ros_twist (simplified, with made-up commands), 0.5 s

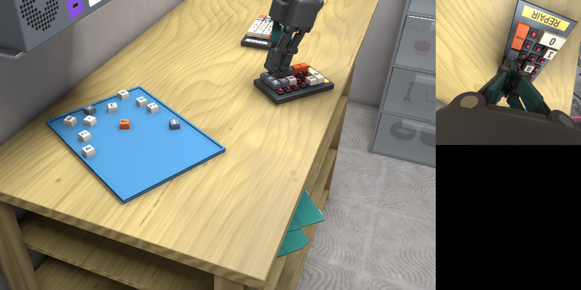R 654 -606 54, 19 15 -97, -65 76 -1, 0. Camera 554 317 539, 19 -77 -61, -97 -25 1

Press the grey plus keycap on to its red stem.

twist: {linear: {x: -0.001, y: 0.000, z: 0.036}, angular: {x: 0.00, y: 0.00, z: 0.00}}
gripper: {position: 0.000}
